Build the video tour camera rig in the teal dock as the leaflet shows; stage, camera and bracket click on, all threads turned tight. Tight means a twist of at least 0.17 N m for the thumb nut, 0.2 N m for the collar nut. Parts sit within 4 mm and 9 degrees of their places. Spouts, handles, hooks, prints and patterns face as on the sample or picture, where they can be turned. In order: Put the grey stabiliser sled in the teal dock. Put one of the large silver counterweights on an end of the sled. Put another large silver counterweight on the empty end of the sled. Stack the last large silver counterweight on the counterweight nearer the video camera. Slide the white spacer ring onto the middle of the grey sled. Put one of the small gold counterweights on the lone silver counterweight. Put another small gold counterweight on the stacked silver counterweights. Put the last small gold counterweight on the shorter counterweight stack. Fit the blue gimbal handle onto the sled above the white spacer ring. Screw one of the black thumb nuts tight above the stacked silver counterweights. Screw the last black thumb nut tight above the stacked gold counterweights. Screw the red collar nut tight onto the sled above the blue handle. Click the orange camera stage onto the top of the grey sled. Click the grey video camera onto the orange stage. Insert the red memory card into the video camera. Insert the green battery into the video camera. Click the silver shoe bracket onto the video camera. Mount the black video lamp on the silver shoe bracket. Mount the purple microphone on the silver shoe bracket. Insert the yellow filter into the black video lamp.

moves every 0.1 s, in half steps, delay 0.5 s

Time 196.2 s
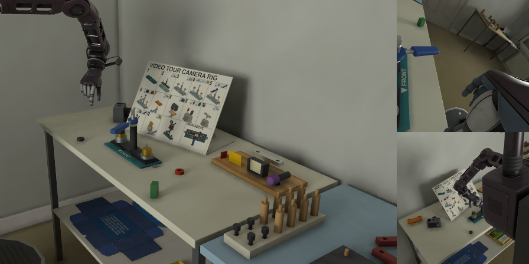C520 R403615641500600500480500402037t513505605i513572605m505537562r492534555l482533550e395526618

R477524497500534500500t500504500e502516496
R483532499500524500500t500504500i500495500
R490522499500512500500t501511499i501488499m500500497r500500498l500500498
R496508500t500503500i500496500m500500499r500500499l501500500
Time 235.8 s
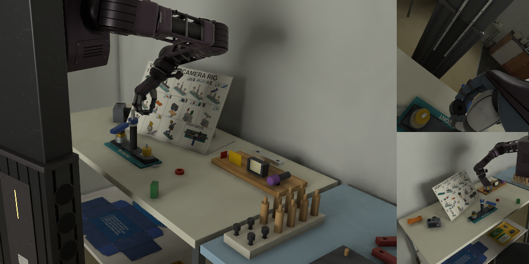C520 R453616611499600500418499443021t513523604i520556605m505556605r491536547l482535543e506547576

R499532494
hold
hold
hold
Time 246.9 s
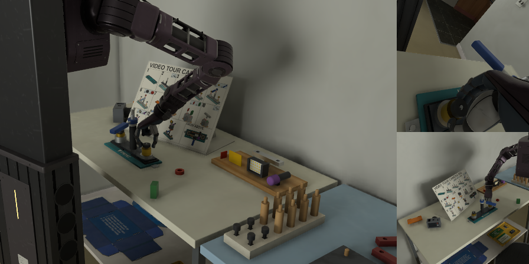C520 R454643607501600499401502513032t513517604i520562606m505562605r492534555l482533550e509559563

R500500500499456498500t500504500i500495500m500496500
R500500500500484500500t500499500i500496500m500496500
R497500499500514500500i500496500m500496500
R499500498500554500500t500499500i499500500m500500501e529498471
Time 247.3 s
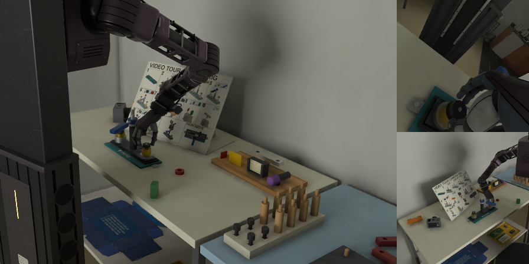C520 R454643607500600500417500444032t512517604i520562606m505562605r492534555l482533550e500562574

R500500500502588499500t501507499i499498499m500498499
R500500500502610499500t501513498i499496499m500496498r500500498l500500498
R498500501500618500500t501511498e557494428
R497498499500610500500t501511498i499494499m500495498r500500497
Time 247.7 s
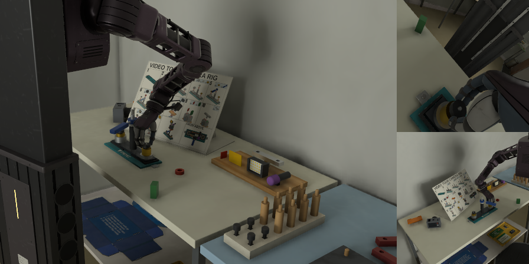C520 R454643607500600500434500425024t513520604i520556605m505557605r492534555l482533550e494561581

R498500501500598500500t501512497i499493498m499494498l501500498
R498500501500588500500t502513497m499493498r500500498
R497498499501576502500r500500498l501500498e519496465
R495498499502566503500r500500498l500500498e512538430
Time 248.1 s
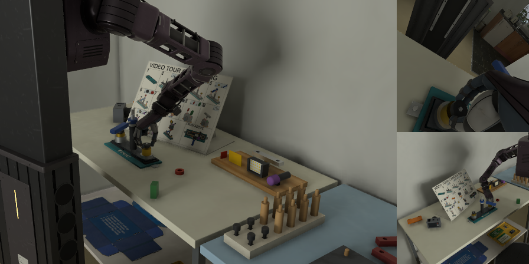C520 R454643607501600500403501475022t513522604i520556605m505557605r492534554l482533549e502561572

R495498499501562502500t502510498i499494499m500495498r500500498
R498498501500554500500t501509498i499496499r499500498l500500498
R501498502499542498500t501507498i500497499m500497498r500500499
R501500502501526497500t500502500i500499500m500499500r500500501l500500501
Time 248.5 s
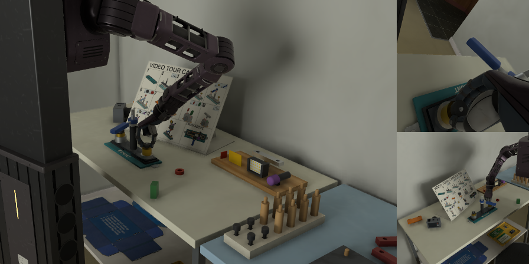C520 R454643607501600499408502539021t512522604i520555605m505556605r492534551l483533547e509557564

R498500501502512499500t500499500i500501500m500501500
R498500501500500500500t500496500i500503500m500503500
R498500501500486500500t501496500i500504500m500504500
R497500499500460500500
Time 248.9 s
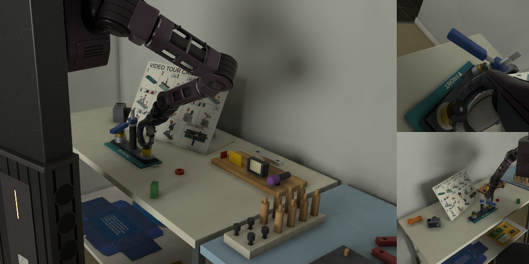C520 R454643607499600499430500571022t512522604i520555605m505557605r492533549l482533545e510566550

R496500498500440500500i500502500r500500502l500500501
R501500502499434498500i500502500e503428594
R505500504499436498500l500499502e492470556
R501500502500434500500r500500502e486510520
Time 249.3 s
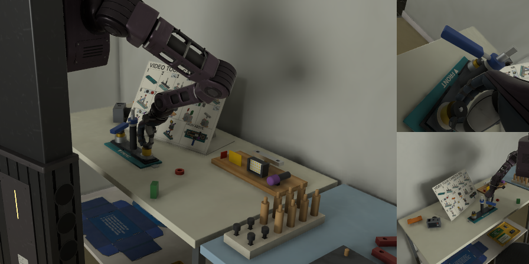C520 R454643607500600499434500576027t512519604i520558605m505559605r492533550l482533546e509570545

R497498499500424500500l500500501
R497498499500410500500l500500501
R496498500500402500500r499500502
R497500502498398501500l500500501
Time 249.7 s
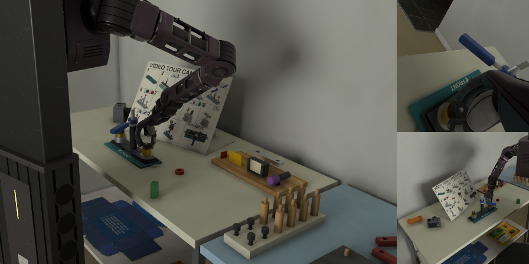C520 R454643607501600499411501546032t513517605i520561605m505561605r492533552l482533547e511559559

R497500499500402500500e451500567
R497500499500412500500t500503500i500497500m500497500r500501501l500501501e451488567
R498498501500428500500t500506500i500495500m500495500
R498498501499446498500i500495500m500495500
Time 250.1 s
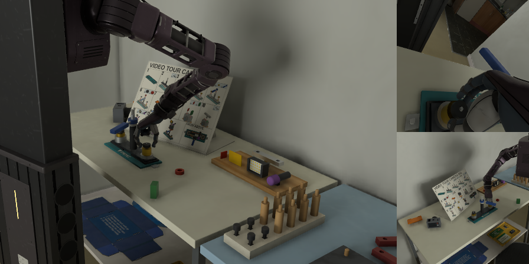C520 R454643607501600500400501494032t513517605i520561605m505561605r492533554l482532548e507561564

Rt500500499i500494500m500494500
R497500499502496499500t500499500i500494500m500494500
R499500498502534499500t500502500i500499500m500499500
R500500500500572500500t500510499i499498499m500499499r500500499e541500459
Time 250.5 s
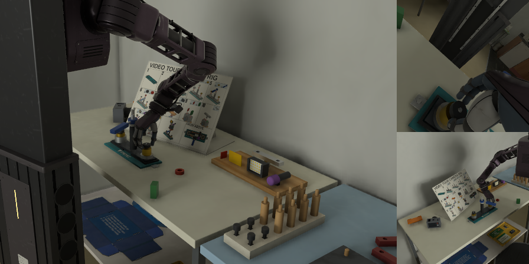C520 R454643607500600500423500436030t513518605i520560605m505560606r491534555l482533549e498562577

R500500500500602500500t501516496i499496498m500497497r500500497l501500498
R500502500500616500500t502518495i499494498m500493497
R497500499500616500500i499493498m500492497e553492429
R497498499500606500500i499492498m500491497r500500498l501500498
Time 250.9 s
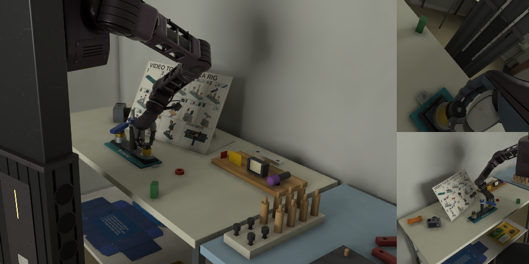C520 R454643607500600500434500425024t513518605i520555606m505554606r492534556l482533550e494561581

R497500499502598499500r500500498
R497500499501584502500t503515496r500500498l500500498
R493498497502570503500e516518449
R495498499499564503500r500500498l500500498e504560414
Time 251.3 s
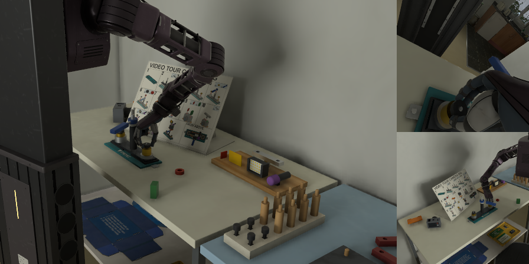C520 R454643607501600500401501484021t512522604i520555605m505556605r492534553l482533548e503561570

R497498499500556500500
R500498500501546497500
R500500500501528497500r500501498l500501499
R500500500500514500500
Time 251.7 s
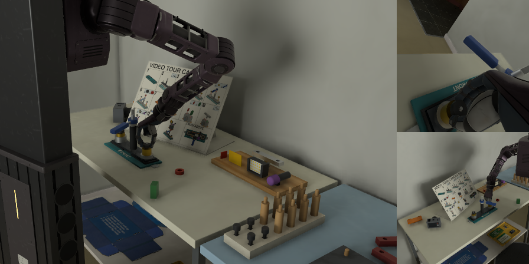C520 R454643607501600499411501545021t512522604i520555605m505556605r492534551l482533546e510557562

R498500501500504500500t503513496i499494498m499492497l500501499
Rt503511498i499495499m499493498r500501499l500501499
hold
Rt501506499i499497499m500497499
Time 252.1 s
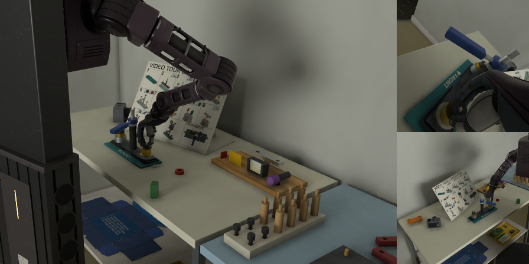C520 R454643607500600499431500573021t512522604i520555605m505556605r492534549l482533544e509568548

R499498498500502500500t499501500i500499500m501500500r500499500l500499501
Rt499498500i500502500m501502500
R497500499500494500500t499496500i500504500m500504500
R497500499500478500500t500495499i500505499m500505499r500500502l500500501
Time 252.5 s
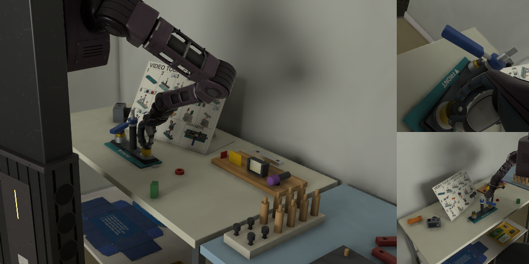C520 R454643607500600499434500575021t514521605i520555605m505555605r492535548l482535543e509570545

R496500500500456500500t500497499m500505499r500498502l500500502
R498500501500442500500t500499500m500502500r500499505l501499503
R502500503499436498500i500501500r500500503l500500502e499446580
R505500504499434498500r500500502l501498503e491484543
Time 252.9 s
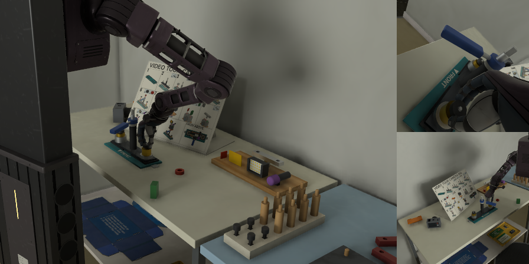C520 R454643607500600500434500575025t513520605i520557606m505557606r492534548l482534544e509570545

R498500501500430500500r500500502l501499502e483518518
R496498498501426502500l501499502
R495498499500416500500
R496498500500414500500t500506500i500496501m500494500r500501502l500501502
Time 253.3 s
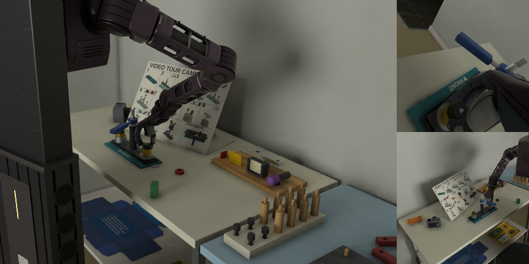C520 R454643607500600500415500552033t513516604i520561605m505562605r492533551l482533546e511562555

R497498502500430500500
R498500501500454500500t500506500i500495500m500494500
R500500500500484500500t499500500i500493500m500494500
R499500498500514500500i500493500m500499500
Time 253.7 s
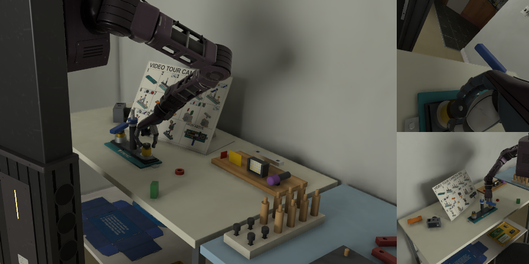C520 R454643607500600500400500507033t513517605i520562605m505562605r492533554l483532549e508562562

R499500498499552498500t500504499i499498499m500498499e524494469
R497500499499580498500t501512497i499498499m500497498r500500499l500500499
R500500500502592499500t503518495i499497498m500494497r500500497l500500498
R500500500502592499500t503518495i499494498m500492497e533482457
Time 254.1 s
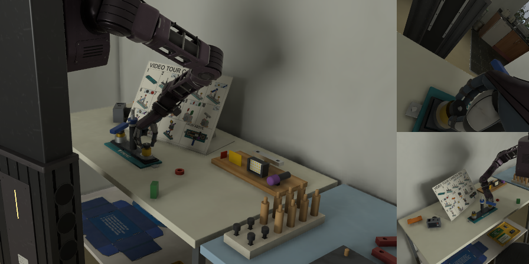C520 R454643607500600500406500465024t513521605i520557606m505556606r492534555l482533550e502563570

R497500499500588500500i499493498l501500498e525492460
R492498498499584503500t502515496i499492498m500491497r500500498l501500498e513524436
R492498498499582503500r499500498e495566403
R495498499501590502500r499500498l500500498
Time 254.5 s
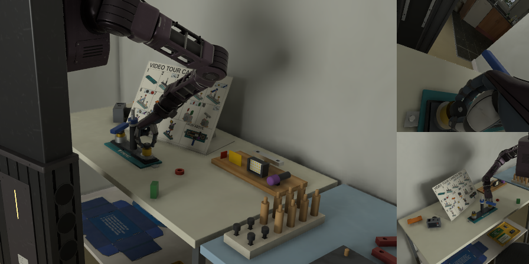C520 R454643607501600499400501502022t512521605i520556606m505555605r492534555l482533550e505563565

R496500500502604499500
R497498499501612497500r500500498l500500498
R500498500501610497500
R500498500502594499500t504516495r500501498l500500498
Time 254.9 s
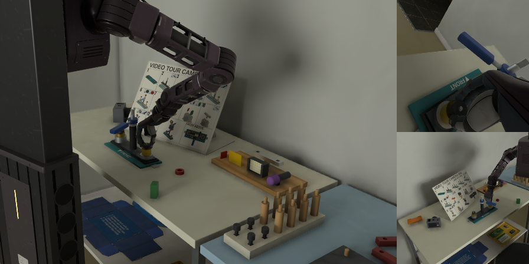C520 R454643607500600499418501557021t513522604i520555605m505555605r492534552l483533547e510563555

R499498498502568499500
R499498498500542500500t502508498i499497499m500496498
R497498499499522498500t499500500i500499500m500499500r500499501l500500501
R497498499499506498500t498497500i500501500m500502500r500499501
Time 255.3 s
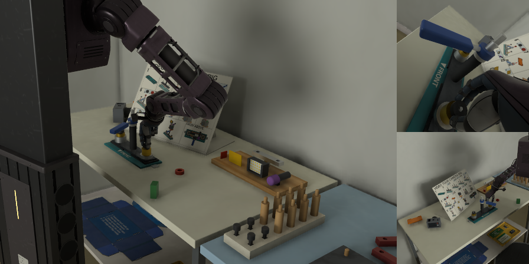C520 R454643607500600499472501596021t512522604i521555605m506556606r492534550l482533545e501581535

R497500499499494498500t499495500i500503500m500504500
R497500499500470500500t500495500i500505500m500506500r500500502l500500501
R498500501500438500500t500497500i499505499m500505499l500500502
R498502501500408500500i499503500m500502500l500500503e583430546
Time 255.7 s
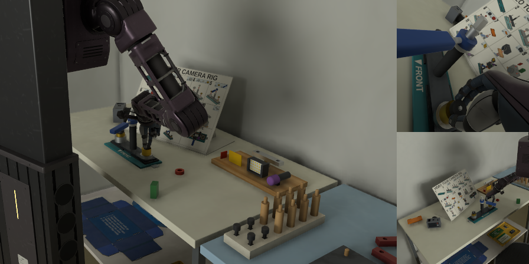C520 R454643607499600500514500599022t513522604i521556606m506556606r492535548l482533544e489591527

R498502501498388501500r500500502
R501500502498388501500m500499500l500500502
R503498501498398501500r500500502
R503498501500408500500r500500502l501500501e536406611
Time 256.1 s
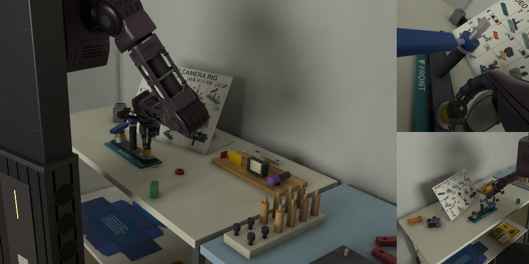C520 R454643607500600500503500600031t512517604i521560606m506561606r492534550l482533545e490591527

R504500502500414500500l501500501e511428600
R505500504499416498500r500500502
R501498502500414500500l500500501
R496498500498408501500
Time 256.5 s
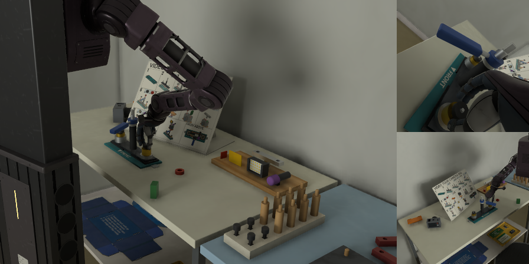C520 R453643607500600499436501577033t512517604i520562606m506562606r492534552l481533548e505576540

R496498500499404503500t501504500i500495500m500496500
R496498500498420501500t501505500i500494500m500494500
R497498499500442500500t500505500i500494500
Rt500504500i500494500m500494500
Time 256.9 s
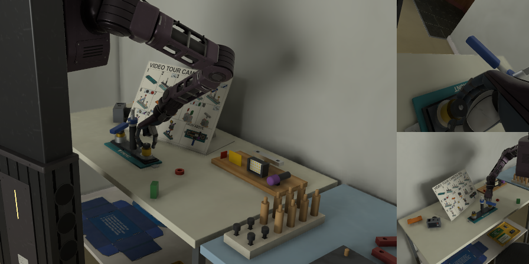C520 R454644607501600500404501529033t512516604i520562606m506562605r492534554l482533549e509562558

R498500501500500500500t500499500m500499500
R498500501500538500500t500505499i500496499m500497499e518494480
R499500498499572498500t501512497i499495498m499495498r500500498l501500498
R499500498499590498500t501517495i499494497m499493497
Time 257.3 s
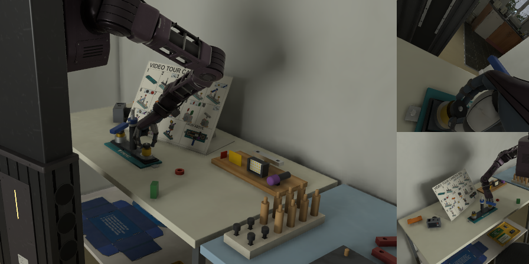C520 R454643607500600500404500472025t513520605i520557606m506558606r492534555l482533550e503564567

R500500500502592499500t502516496r500500497
R498500501502590499500i499492498m500491497l500500498
R496498500501586502500r500500498e517508448
R493498500501582502500r500500498l500500498e502548417
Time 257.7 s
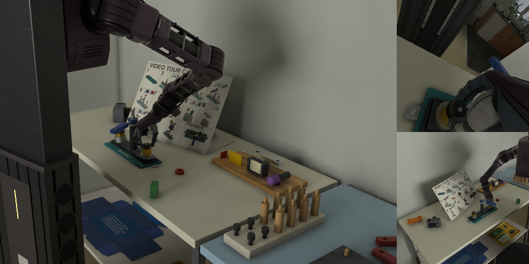C520 R454643607500600500402500480023t512520605i520555606m506556606r492534555l482533550e503564568

R495498499501584502500t502515496r500500498l501500498e481582390
R497500499500598500500
R500500500500610500500t503516496r500500498l500501498
R500498500501614497500
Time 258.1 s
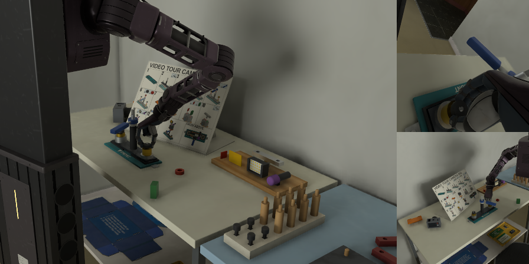C520 R454644607501600499409502541021t512522604i520555605m505556605r492534552l482533547e509562559

R502498499501604497500
R502498499502578499500r500501499l500501499
R500498500502552499500
R499500498499526498500
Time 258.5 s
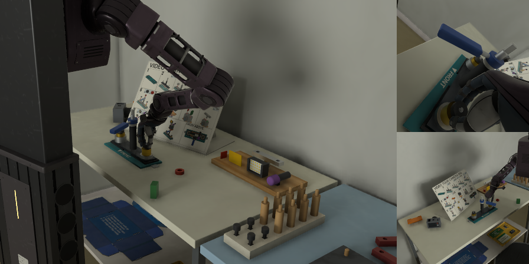C520 R453643607499600499448501585021t511521604i520554605m505555606r492533550l483533545e506574541

Rt502513497i498494498m500493497r500501499
Rt502511497i499495498l500500499
R498498501500500500500i499494498
Rt502510498m499494498
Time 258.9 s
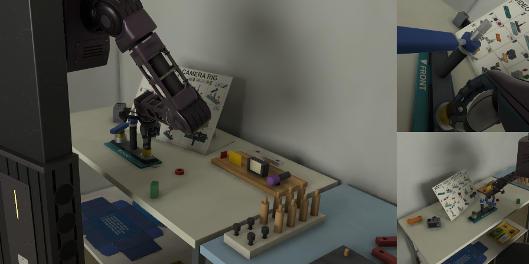C520 R454643607499600500507500600021t513522604i520554605m505556606r492534548l482535544e491590528

R497498499500502500500t501505499i499497500m500497499
Rt499500500i499500500m500501500l500500501
R497498499500500500500t500498500i500502500m500502500
R498500501500492500500t500496500i500504500m500504500
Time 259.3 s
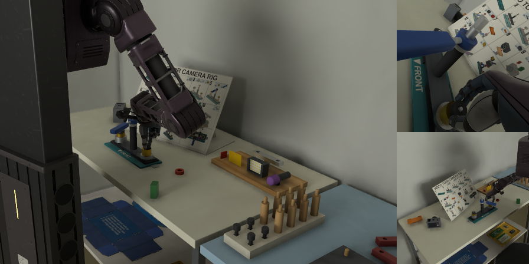C520 R454643607500600500515501599021t513522604i520555605m506556606r492535547l482535543e487592527

R498500501500470500500t500495500i500506500m500505500r500500501l501499502
R498500501500440500500t500497500r500499503l501499503e560456522
R498500501500416500500t500499500i500502500m500502500l500500503
R500502500500400500500m500500499r500499506l500499503
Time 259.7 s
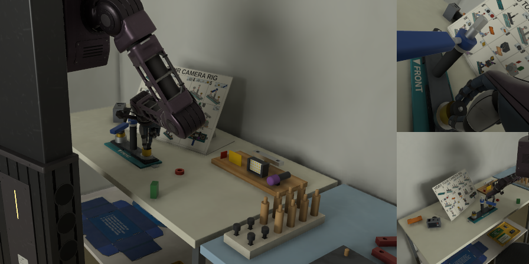C520 R454643607499600500516500599024t513521605i520556606m506557606r492535547l482535543e487592527

R500500500498396501500l500500502
R500498500498396501500
R501498502498402501500l500500501
R504500502500408500500r500500501l500500501
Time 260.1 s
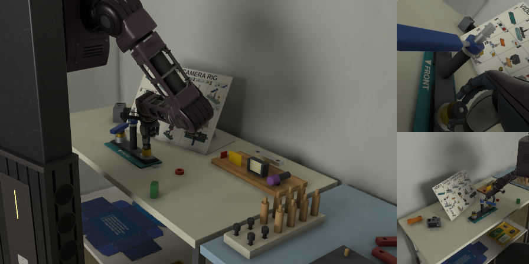C520 R454643607500600500488500599033t513517605i520562606m506562606r492534549l482534545e493589528

R505500504499414498500l500500501
R501498502500406500500l500499502
R496496500498398501500
R496496500499392503500
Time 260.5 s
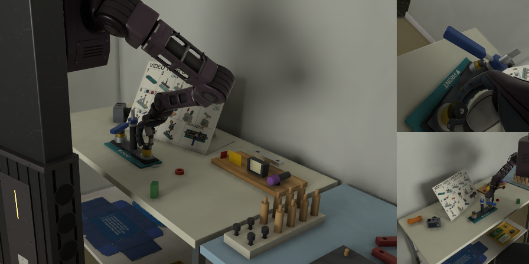C520 R453643606500600499427501569032t513517605i520561606m506562605r492534554l482534548e507573543

R496498500500392500500
R496500500500398500500
R498500501500408500500t500505500i500494500m500495500e451494567
R498500501500426500500
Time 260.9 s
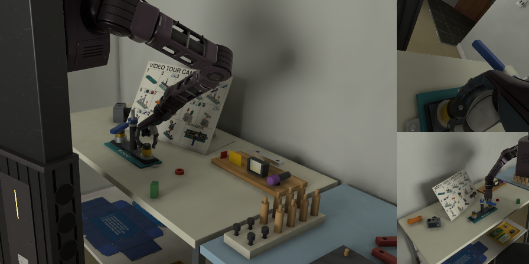C520 R454644607501600500401501513032t513517605i520561606m506562605r492534555l482533550e508562560

R500498500499448498500t500505500i500493500m500495500e471486541
R497500499499476498500t500505500i500495500m500495500
R498500501500504500500t499500500i500498499m500495500
R499500498502542499500t500505498i499495498m499498499
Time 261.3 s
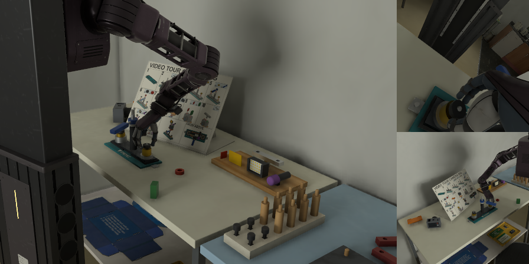C520 R454643607500600500416500445032t513517605i520561606m506562605r492534555l482533550e500564572

R499500498502578499500t500511497i499492498m499497498r500500498l501501498
R500500500500606500500t501513497e557500431
R498500501500618500500t502514497m500496499r500500497
R497498499500616500500t503514497i498493498m500495499l500500498
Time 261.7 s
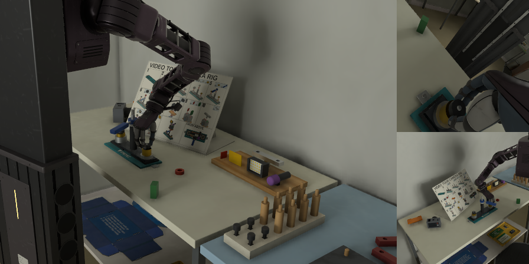C520 R454643607500600500436500423023t513521605i520556606m506556606r492534555l482533550e494562581

R497500499500610500500t504515496i498491497m500494498r500500498e544484441
R497500499500600500500r500500498l500500498
R495498499501588502500r500500498l500500498e521504450
R492498498502578503500r500500498e505552411
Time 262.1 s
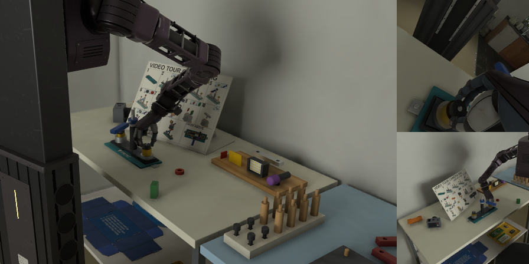C520 R454643607501600500405501467021t511522604i521555606m505556605r492534553l482533549e501563572

R496498498501566502500
R499498498502554499500t503514496i499493498m500496498r500500498l500500499
R498498501501536497500t502506499i499497499m500498499r500500499
R498498501502518499500t500499500i500501500m500501500r500500501l500500501
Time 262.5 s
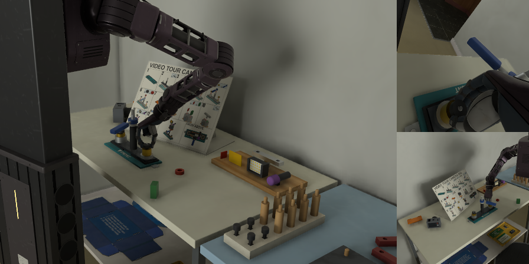C520 R454643607501600499408502538021t512522604i520555606m505555605r492534551l482533547e509560561

R497500499500502500500t501497500i500503500m500502500l500500501
R497500499500492500500t501496500i500504500m500504500
R496500500499468498500t501495500i500506500m500505500r500500502l500500501
R497500499499442498500t501498500r500500503e515444572
